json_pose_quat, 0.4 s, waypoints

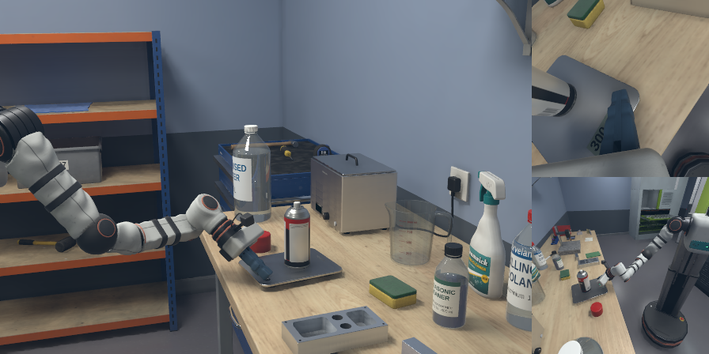R 407 -560 34, 8 -76 -64, -99 -11 0, 0. Camera -663 -1186 577, 84 49 -24, 50 -87 -2
{"arm": {"position": [0.407, -0.560, 0.034], "rotation": [0.283, 0.673, -0.606, 0.315], "gripper": 0.000}}

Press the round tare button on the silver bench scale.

{"arm": {"position": [0.408, -0.560, 0.050], "rotation": [0.279, 0.677, -0.604, 0.315]}}
